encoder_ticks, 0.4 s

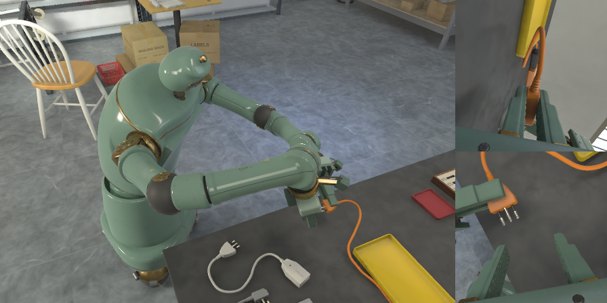R joints -31 138 77 68 -96 104 -30, 726 -274 79, 19 28 -94, 43 -89 -17, 55. L joints 107 -6 -60 59 -124 35 -101, 780 -211 61, 50 -84 -20, 13 -16 98, 13. Torso joints 13. Camera 716 -863 741, -25 72 -64, 94 33 0
1697,3619,2919,2826,961,3231,1703,55,3265,1978,1360,2721,641,2443,904,13,13

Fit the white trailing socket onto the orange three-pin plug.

1734,3552,2907,2918,863,3234,1911,55,3266,1979,1367,2697,687,2433,851,0,13
